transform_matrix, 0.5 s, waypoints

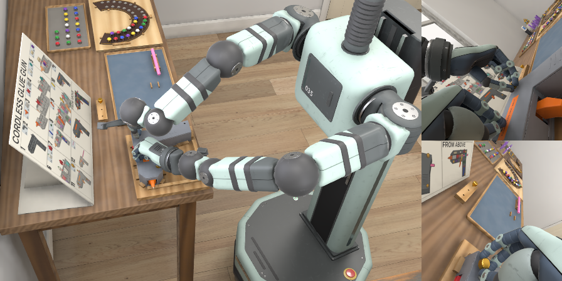R 560 -216 65, 1 0 -100, -41 -91 -1, 4, tips 9 31 103, 21 52 106, 4 43 104, -8 36 47. L 567 -131 62, 25 -45 -86, -40 76 -52, 0, tips 11 -41 102, 18 -41 105, 3 -42 105, -11 -42 102. Base. Camera 834 740 1096, -32 -60 -73, -90 43 4
right matrix: 0.912 -0.410 0.011 0.560 -0.410 -0.912 0.003 -0.216 0.009 -0.008 -1.000 0.065; gripper: 0.004; thumb: 0.009 0.031 0.103; index: 0.021 0.052 0.106; middle: 0.004 0.043 0.104; ring: -0.008 0.036 0.047
left matrix: -0.884 -0.397 0.247 0.567 -0.467 0.759 -0.453 -0.131 -0.007 -0.516 -0.857 0.062; gripper: 0.000; thumb: 0.011 -0.041 0.102; index: 0.018 -0.041 0.105; middle: 0.003 -0.042 0.105; ring: -0.011 -0.042 0.102
base: 0.000 0.000 0.000

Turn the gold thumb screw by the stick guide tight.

right matrix: 0.912 -0.410 0.009 0.561 -0.410 -0.912 0.005 -0.217 0.006 -0.008 -1.000 0.064; gripper: 0.025; thumb: 0.011 0.023 0.104; index: 0.020 0.059 0.105; middle: 0.006 0.061 0.105; ring: -0.008 0.034 0.054
left matrix: -0.883 -0.405 0.235 0.567 -0.469 0.767 -0.438 -0.129 -0.003 -0.497 -0.868 0.050; thumb: 0.014 -0.041 0.102; index: 0.018 -0.036 0.103; middle: 0.003 -0.039 0.104
